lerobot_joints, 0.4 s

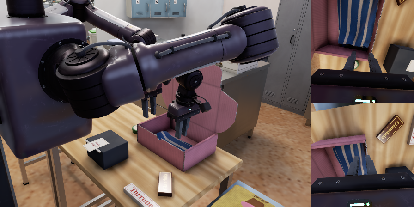R joints 108 30 -118 105 -64 11 75, 464 -105 138, 0 7 -100, -100 3 0, 18. L joints 108 27 -117 100 -63 13 -100, 480 79 141, 1 -10 -100, -99 -11 0, 32. Torso joints 805. Base. Camera -135 -614 603, 62 67 -41, 74 -67 3
{"right_j1.pos": 108.4, "right_j2.pos": 30.1, "right_j3.pos": -117.8, "right_j4.pos": 104.9, "right_j5.pos": -64.5, "right_j6.pos": 11.4, "right_j7.pos": 75.2, "right_grip.pos": 17, "left_j1.pos": 107.6, "left_j2.pos": 26.5, "left_j3.pos": -116.9, "left_j4.pos": 100.4, "left_j5.pos": -63.1, "left_j6.pos": 13.2, "left_j7.pos": -100.0, "left_grip.pos": 29, "t1.pos": 805.0, "forward.pos": 0.0, "left.pos": 0.0, "turn_left.pos": 0.0}

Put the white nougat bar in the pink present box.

{"right_j1.pos": 112.2, "right_j2.pos": 28.2, "right_j3.pos": -117.4, "right_j4.pos": 122.3, "right_j5.pos": -70.7, "right_j6.pos": 7.8, "right_j7.pos": 91.0, "right_grip.pos": 38, "left_j1.pos": 107.1, "left_j2.pos": 37.1, "left_j3.pos": -115.8, "left_j4.pos": 104.9, "left_j5.pos": -65.1, "left_j6.pos": 7.7, "left_j7.pos": -78.2, "left_grip.pos": 56, "t1.pos": 804.2, "forward.pos": 0.0, "left.pos": 0.1, "turn_left.pos": 0.0}
